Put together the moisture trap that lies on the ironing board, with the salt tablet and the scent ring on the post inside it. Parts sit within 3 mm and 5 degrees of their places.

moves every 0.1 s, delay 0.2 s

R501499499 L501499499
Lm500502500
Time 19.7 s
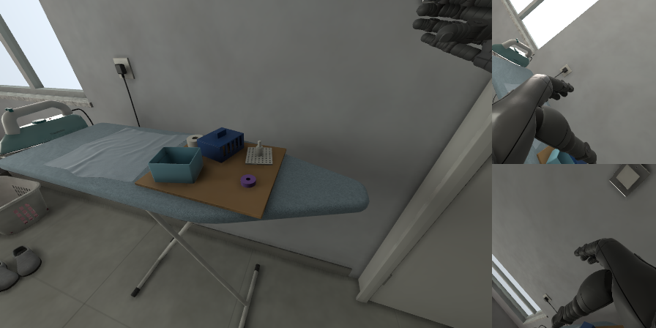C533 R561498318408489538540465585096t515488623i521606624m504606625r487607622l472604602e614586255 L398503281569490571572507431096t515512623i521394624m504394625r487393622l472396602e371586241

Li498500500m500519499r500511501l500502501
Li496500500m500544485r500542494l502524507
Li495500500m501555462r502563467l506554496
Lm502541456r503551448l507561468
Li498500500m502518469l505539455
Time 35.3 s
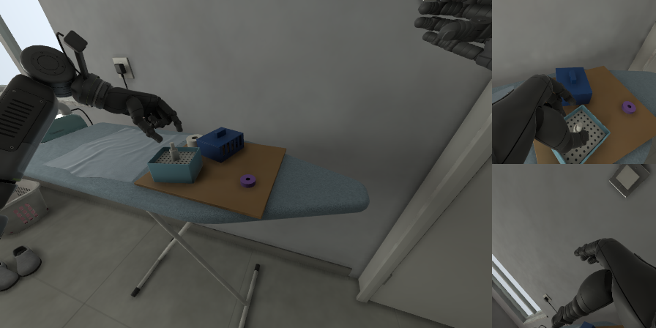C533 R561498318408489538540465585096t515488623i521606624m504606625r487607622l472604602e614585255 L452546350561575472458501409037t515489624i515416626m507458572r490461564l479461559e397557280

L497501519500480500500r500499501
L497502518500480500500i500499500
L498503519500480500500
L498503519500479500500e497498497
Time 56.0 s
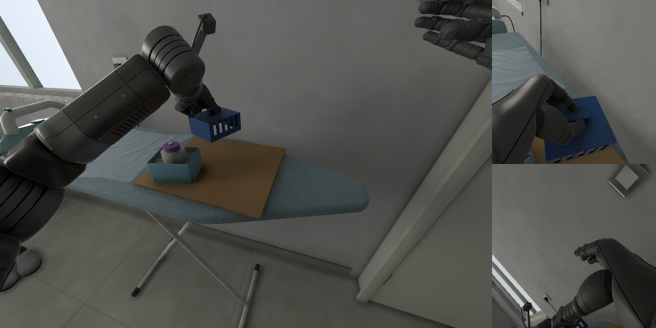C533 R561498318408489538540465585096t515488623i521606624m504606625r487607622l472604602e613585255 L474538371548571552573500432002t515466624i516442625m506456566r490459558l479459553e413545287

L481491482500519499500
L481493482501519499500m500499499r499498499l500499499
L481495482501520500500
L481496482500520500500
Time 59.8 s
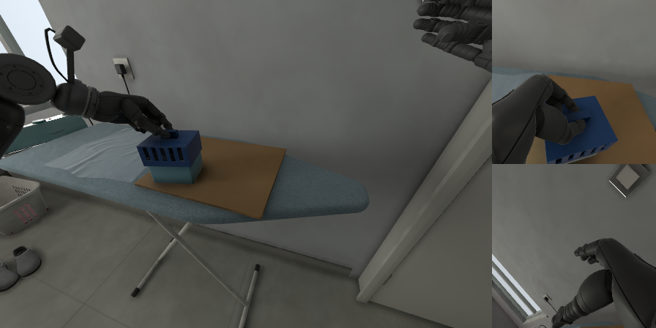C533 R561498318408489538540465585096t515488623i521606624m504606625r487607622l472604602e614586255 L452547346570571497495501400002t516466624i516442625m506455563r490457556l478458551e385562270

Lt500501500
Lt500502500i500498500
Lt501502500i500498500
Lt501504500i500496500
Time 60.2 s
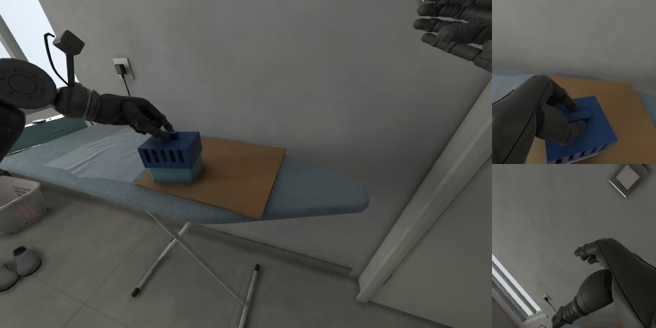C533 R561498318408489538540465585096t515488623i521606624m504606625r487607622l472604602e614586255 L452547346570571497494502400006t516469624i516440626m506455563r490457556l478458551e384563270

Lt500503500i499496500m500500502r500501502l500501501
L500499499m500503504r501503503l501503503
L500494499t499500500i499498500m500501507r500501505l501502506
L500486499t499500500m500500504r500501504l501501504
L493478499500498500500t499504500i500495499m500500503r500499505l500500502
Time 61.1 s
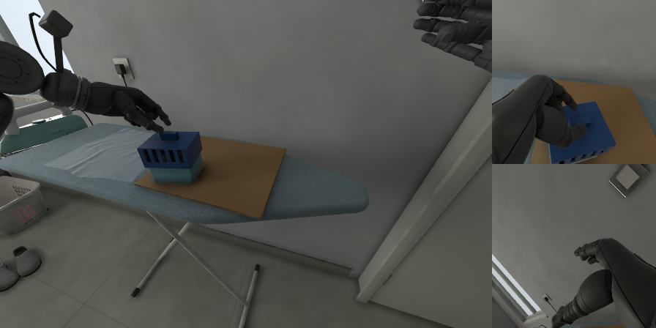C533 R561498318408489538540465585096t515488623i521606624m504606625r487607622l472604602e614586255 L448540346570571500498502400020t515478624i515428625m506457570r490459564l478460557e384558269

L462471496500489500500
L468475496500491500500t500502500m500499502
L476481497500493500500
L485487498500495500500l501501501
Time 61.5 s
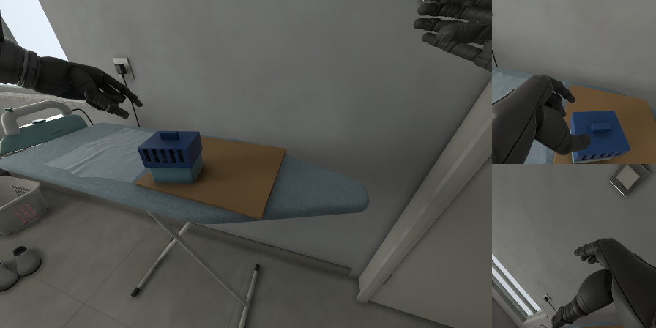C533 R561498318408489538540465585096t515488623i521606624m504606625r487607622l472604602e614586255 L433529345570571510513501401039t515490624i515416625m506457574r490460566l478460559e381552265

hold
L498497499
hold
hold
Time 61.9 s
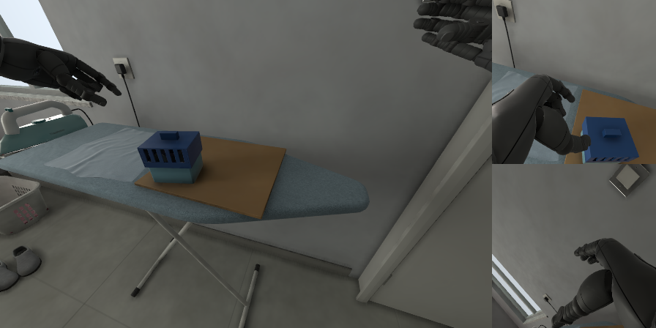C533 R561498318408489538540465585096t515488623i521606624m504606625r487607622l472604602e614586255 L427525345569571514519501402040t515491624i515416625m506456574r490460566l479461560e381551265

hold
hold
hold
hold
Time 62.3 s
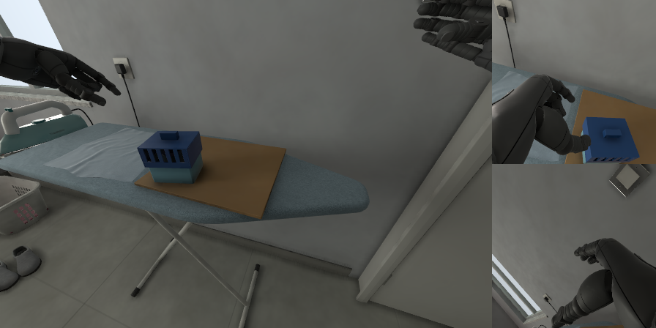C533 R561498318408489538540465585096t515488623i521606624m504606625r487607622l472604602e614586255 L427525345569571514519501402040t515491624i515416625m506456574r490460566l479461560e381551265

hold
hold
hold
hold
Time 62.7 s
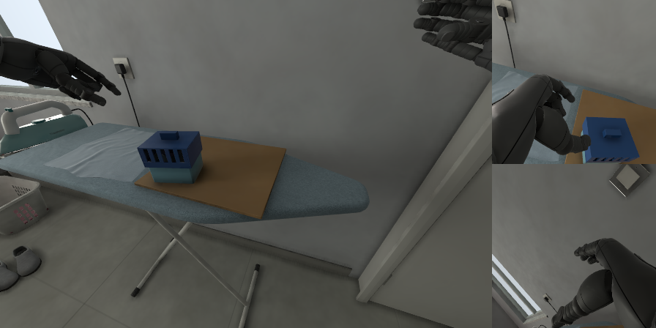C533 R561498318408489538540465585096t515488623i521606624m504606625r487607622l472604602e614586255 L427525345569571514519501402040t515491624i515416625m506456574r490460566l479461560e381551265

done
